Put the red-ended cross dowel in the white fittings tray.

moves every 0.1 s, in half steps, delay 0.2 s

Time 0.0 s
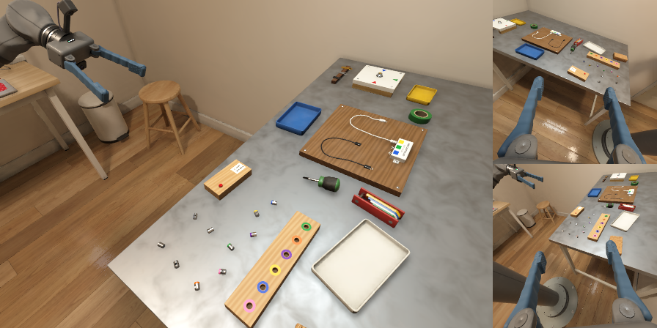C545 R467567226505548588600502493124e415590129 L425572395582547469466498406124e305567371

hold
L510506495502504501500
L525516487505510503500
L550532475509520504500
L572548463513530506500
L586554456516536508500
L585554457518536509500
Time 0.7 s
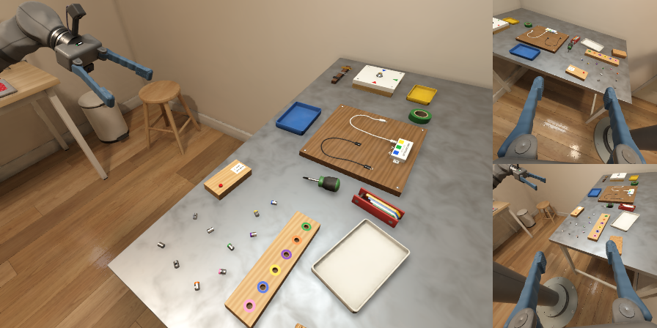C545 R467566226505548588600502493124e415590129 L430575392579550465460500409124e308565373

L579550458516534508480
L568544465516530508500e584454547
L562538471515528507500e586490532
L559534471515528507500
L566538469515532507500
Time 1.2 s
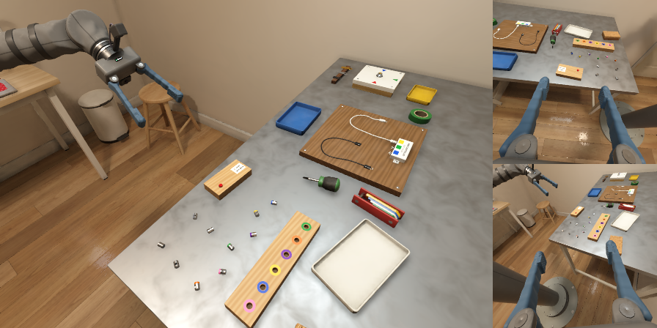C545 R467567226505548587600502493124e415590129 L447585384565559453438506422104e324552387

L573542464516536508500
L578544460518540509500
L579544458521542509500
L575544461522544510500
L572542463522544510500
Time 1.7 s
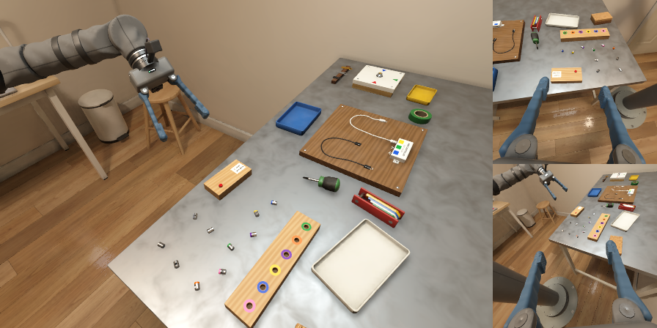C545 R467567226505548587600502493124e415590129 L461594377549568445420510441104e347558389

L567542467521544511500
L560542470521544511500
L554542475522544510500
L547542478522544510500
L541544481522542510500
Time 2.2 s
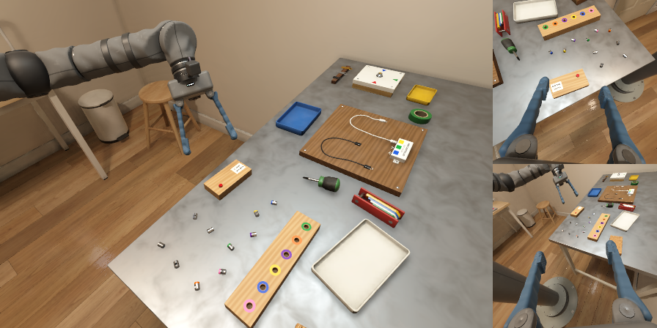C545 R467567226505548587600502493124e415590129 L475603369525579444404510472104e376558386

L534546484524542511500
L526546489522542510500
L520546491521542511500
L512542496518536509500
L507538497515526507500
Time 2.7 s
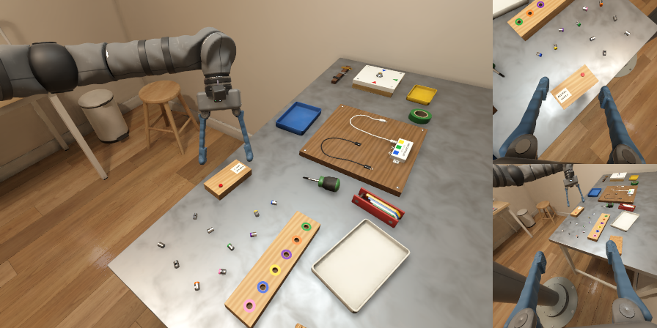C545 R467567226505548587600502493124e415590129 L483613366502588452400505505104e399552378

L503528499
L500516500504506500500
hold
hold
hold
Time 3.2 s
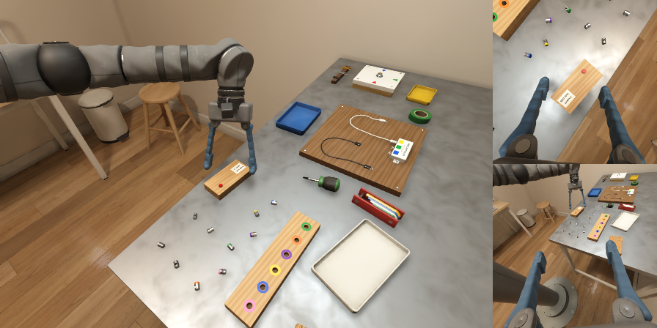C545 R467567226505548588600502493124e415590129 L484619365492591459402500519104e409550371

hold
L501518498
L504536498500500500487
L506546499500496500500
L508538503500488500500
L508524503494476501500
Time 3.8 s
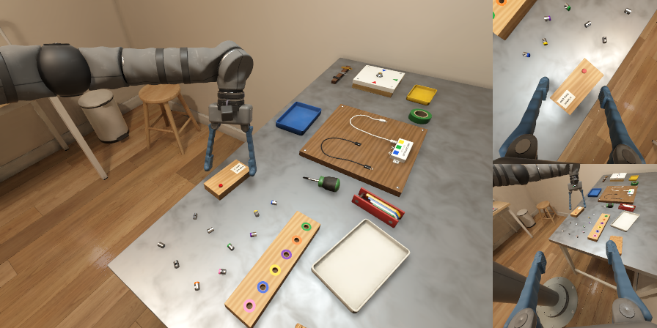C545 R467566226505548588600502493124e415590129 L484622365492591460402500520104e409551370

L506512502487466501500
L503502499478460500500
L498500499474460500500
L497498498472458499500
L494498498473458497500e439546525
